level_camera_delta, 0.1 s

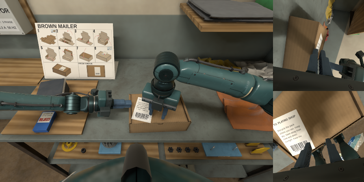R 78 405 279, 1 100 1, 92 0 -38, 36. L -34 425 340, 94 25 21, 25 -97 2, 5. Base. Head 0 46. Camera 513, 0 72 70, 100 0 0

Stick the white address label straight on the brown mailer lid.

R483501505500454499500 L500509500499500502503 B500500500 E501500
